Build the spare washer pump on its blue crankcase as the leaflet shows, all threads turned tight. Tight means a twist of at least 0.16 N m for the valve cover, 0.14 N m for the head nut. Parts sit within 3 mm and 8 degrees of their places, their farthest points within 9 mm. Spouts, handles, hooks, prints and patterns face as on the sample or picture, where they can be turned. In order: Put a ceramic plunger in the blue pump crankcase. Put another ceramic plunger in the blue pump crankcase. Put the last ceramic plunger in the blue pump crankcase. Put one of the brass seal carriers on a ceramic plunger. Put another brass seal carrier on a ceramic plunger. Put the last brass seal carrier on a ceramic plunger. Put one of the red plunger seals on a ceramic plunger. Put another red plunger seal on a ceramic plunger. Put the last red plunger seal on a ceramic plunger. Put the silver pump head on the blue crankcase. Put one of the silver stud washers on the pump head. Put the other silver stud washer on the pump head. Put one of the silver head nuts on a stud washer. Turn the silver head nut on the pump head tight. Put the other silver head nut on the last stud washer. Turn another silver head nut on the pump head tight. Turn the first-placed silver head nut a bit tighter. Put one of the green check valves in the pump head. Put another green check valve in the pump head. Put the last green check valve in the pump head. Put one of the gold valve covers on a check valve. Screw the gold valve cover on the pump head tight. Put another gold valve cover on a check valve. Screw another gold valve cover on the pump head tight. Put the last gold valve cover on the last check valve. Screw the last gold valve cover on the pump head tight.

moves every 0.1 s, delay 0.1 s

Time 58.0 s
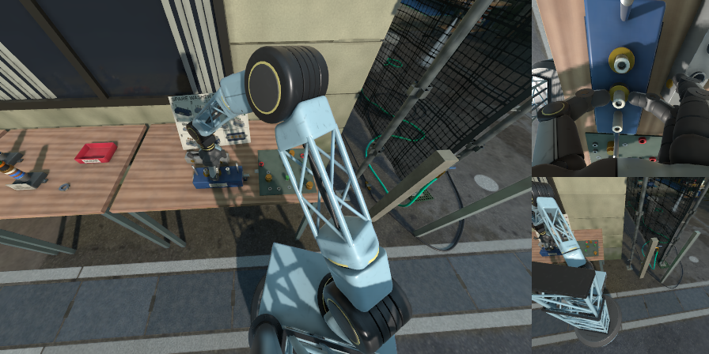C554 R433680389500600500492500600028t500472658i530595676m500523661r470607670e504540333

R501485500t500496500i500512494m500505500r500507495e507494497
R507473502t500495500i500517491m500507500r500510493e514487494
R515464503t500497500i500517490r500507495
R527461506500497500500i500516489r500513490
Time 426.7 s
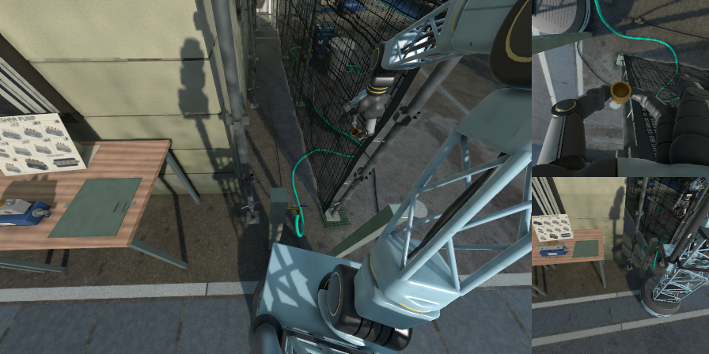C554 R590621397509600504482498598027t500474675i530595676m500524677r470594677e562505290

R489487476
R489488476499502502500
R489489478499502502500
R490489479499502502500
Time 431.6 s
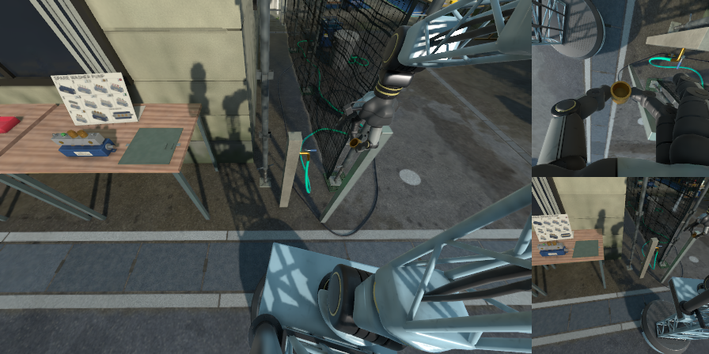C554 R575608368500600500488500599027t500474675i530595676m500524677r470594677e553499262

B501500535
R499500500 B500500541
B500500546
B500500550
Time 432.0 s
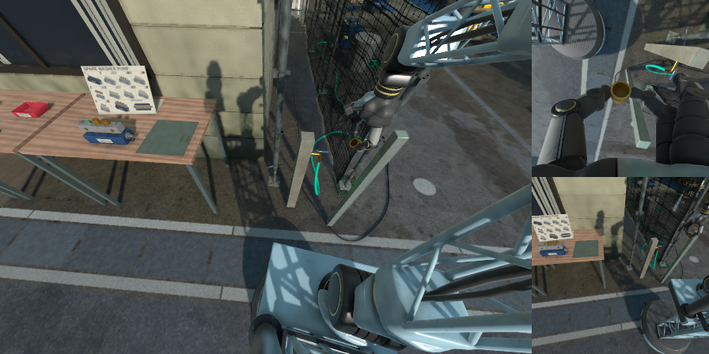C554 R575608368500600500488500599027t500474675i530595676m500524677r470594677e554499262

R500499500 B500500555
B500500559
R499499500 B500500564
B500500568
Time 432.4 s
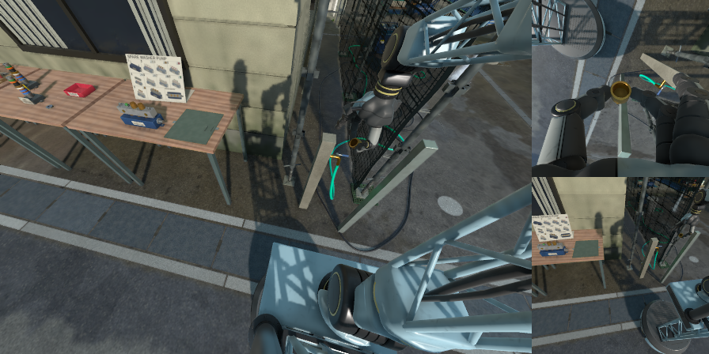C554 R575608368500600500488500599027t500474675i530595676m500524677r470594677e554499262

B500500572
B500500575
B500500578
B500500580
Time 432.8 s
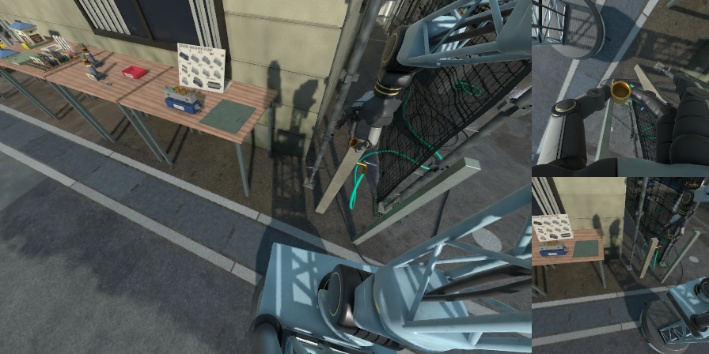C554 R575608368500600500488500599027t500474675i530595676m500524677r470594677e553499262

B500500582
B500500584
B500500586
B500500587
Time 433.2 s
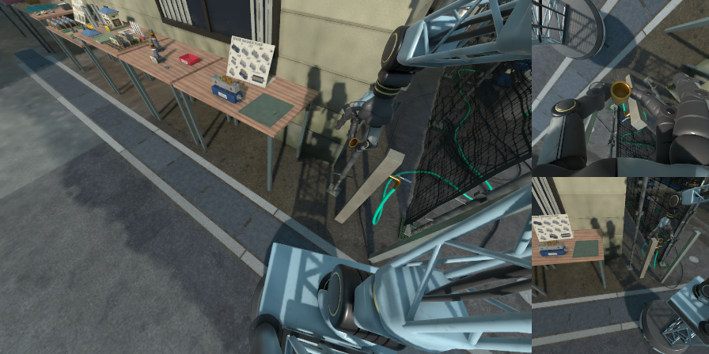C554 R575608368500600500488500599027t500474675i530595676m500524677r470594677e553499262

B500500588
B500500588
B500500588
B500500587
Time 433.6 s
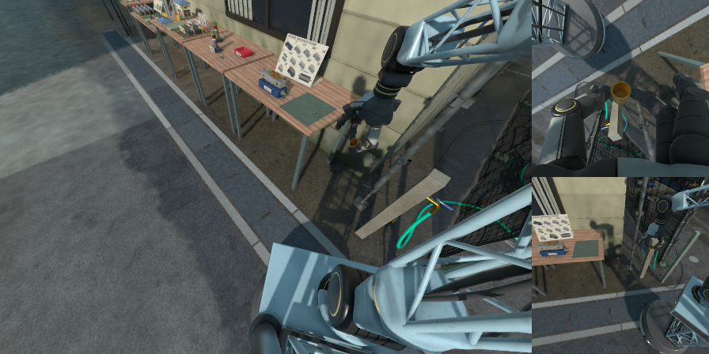C554 R575608368500600500488500599027t500474675i530595676m500524677r470594677e553499262

B500500586
B500500585
B500500583
B500500581
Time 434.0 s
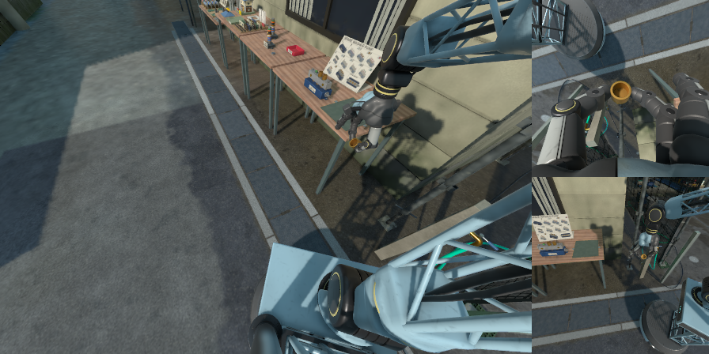C554 R575608368500600500488500599027t500474675i530595676m500524677r470594677e553499262

B500500578
B500500576
B500500573
B500500569
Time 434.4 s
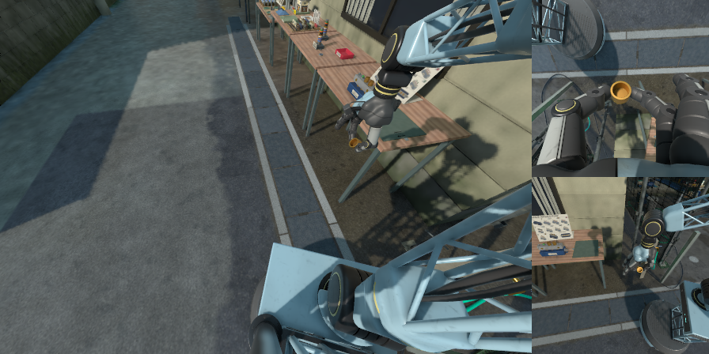C554 R575608368500600500488500599027t500474675i530595676m500524677r470594677e553499262

B500500565
B500500561
B500500557
B500500552
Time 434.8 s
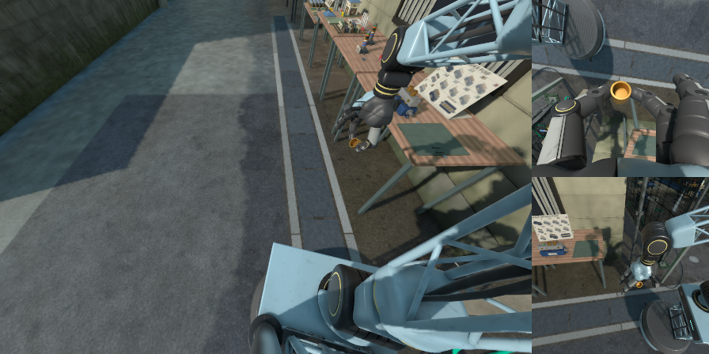C554 R575608368500600500488500599027t500474675i530595676m500524677r470594677e553499262

B500500546
R501500500 B500500541
B500500536
B500500531
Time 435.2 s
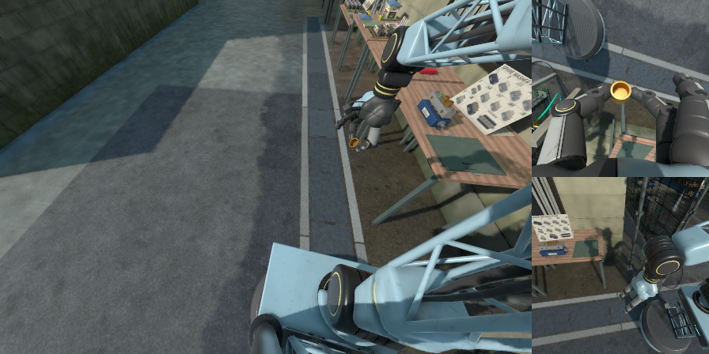C554 R575608368500600500488500599027t500474675i530595676m500524677r470594677e554499262

B500500525
B500500520
R501499499 B500500514
B500500508
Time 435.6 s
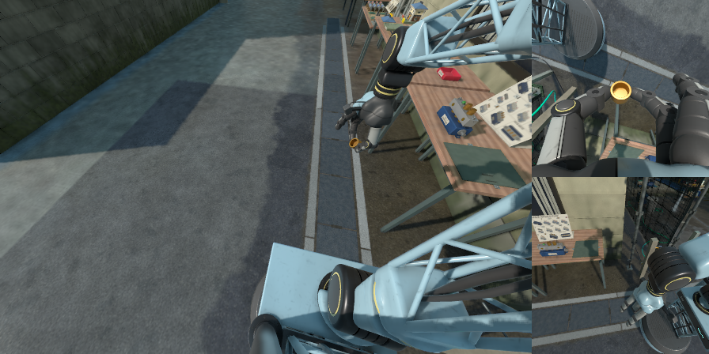C554 R575608368500600500488500599027t500474675i530595676m500524677r470594677e554499262

B501500503
R501500500 B505500500
B512500499
B519500499
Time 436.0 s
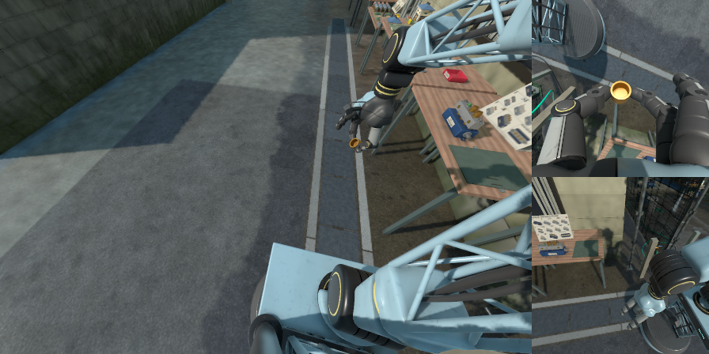C554 R575607368500600500488500599027t500474675i530595676m500524677r470594677e554499262

B525500500
B531500500
B538500500
B544500500
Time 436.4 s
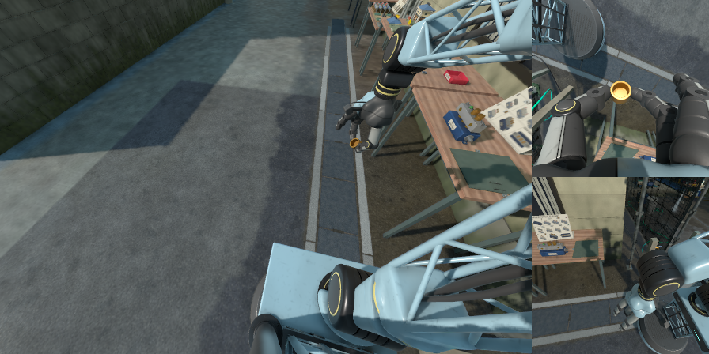C554 R575607368500600500488500599027t500474675i530595676m500524677r470594677e554499264

B550500500
B555500500
B560500499
R500500501 B564500499
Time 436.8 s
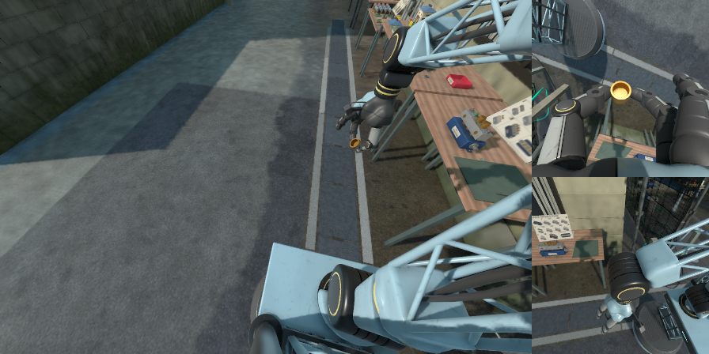C554 R575608368500600500488500599027t500474675i530595676m500524677r470594677e554499262

B568500500
B571500500
B574500500
B576500500
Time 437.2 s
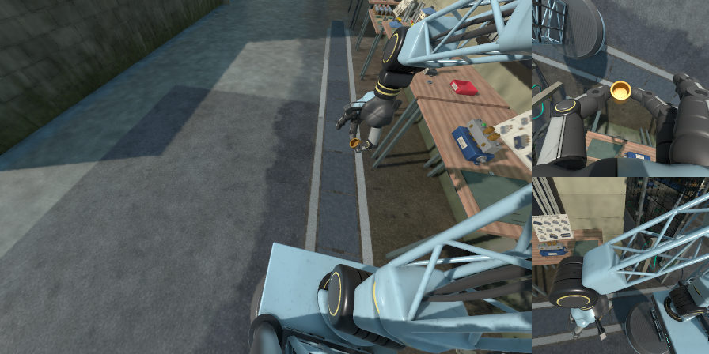C554 R575608368500600500488500599027t500474675i530595676m500524677r470594677e555499266

B578500500
B579500500
B579500499
B579500500
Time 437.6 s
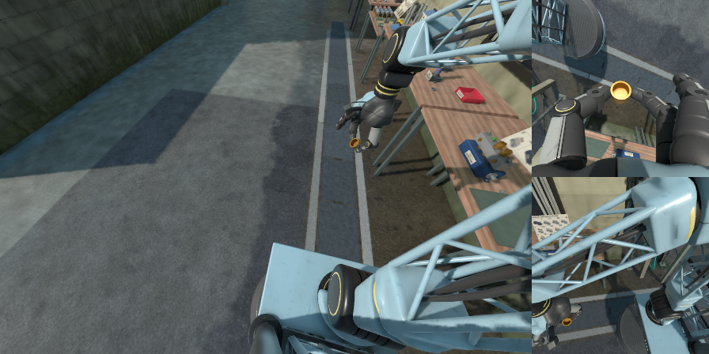C554 R575608368500600500488500599027t500474675i530595676m500524677r470594677e555499266

B579500500
B577500500
B575500499
B572500500
